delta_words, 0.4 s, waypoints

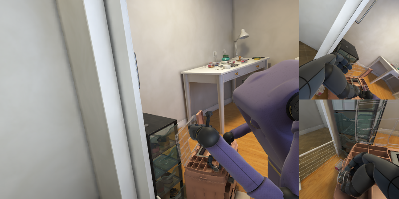R 319 782 1137, -12 77 -63, -83 27 49, 27, tips 15 16 105, 26 59 107, 7 59 107. L 186 371 832, 60 25 76, 80 -20 -57, 45, tips 16 -10 106, 26 -71 107, 7 -71 107. Camera 1142, -3 25 97, 99 13 0

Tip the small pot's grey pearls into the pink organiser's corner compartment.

R right 2 away 4 tipnear 15 tipleft 8 close 15t503514497i500492497m500495498 L right 0 open 1t500500500i500500500m500500500
